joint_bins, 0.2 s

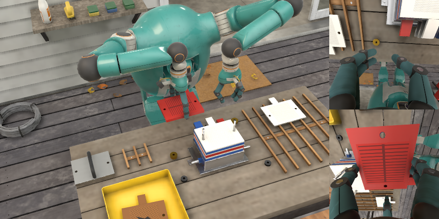R joints 130 64 -74 117 -68 92 83, 417 -98 180, 2 2 -100, -100 0 -2, 113, tips 0 -65 147, 12 65 148, -12 65 148. L joints 149 64 -103 119 -64 75 -13, 415 104 148, 2 1 -100, 0 -100 -1, 33, tips 0 26 146, 12 -25 147, -12 -25 146. Torso joints 370. Base. Camera 1437 -438 1146, -71 19 -68, 31 95 -5

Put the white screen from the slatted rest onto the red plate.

133 98 126 77 123 138 109 200 128 128 128 128 128 128 128 128 128 126 166 125 157 119 133 122 67 128 128 128 128 128 128 128 128 128 128 128 128 128
